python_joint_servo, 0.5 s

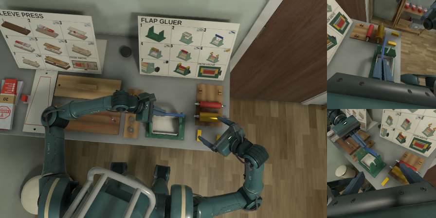R joints 14 59 35 126 -74 98 -11, 356 -314 206, 48 59 -64, 77 -64 -1, 100. L joints 81 17 -67 100 -88 66 -10, 415 -120 152, 0 -72 -70, -100 0 0, 3. Torso joints 375. Base. Camera 199 -136 1122, 23 1 -97, 8 -100 1
right.servo_j([0.240, 1.037, 0.605, 2.199, -1.296, 1.714, -0.190])
right.gripper.move(0.100)
left.servo_j([1.416, 0.301, -1.177, 1.749, -1.528, 1.147, -0.174])
left.gripper.move(0.003)
torso.move(0.375)
base.move(0.000, 0.000, 0.000)

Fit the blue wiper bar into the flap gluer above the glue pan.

left.servo_j([1.395, 0.314, -1.183, 1.763, -1.540, 1.129, -0.181])
left.gripper.move(0.000)
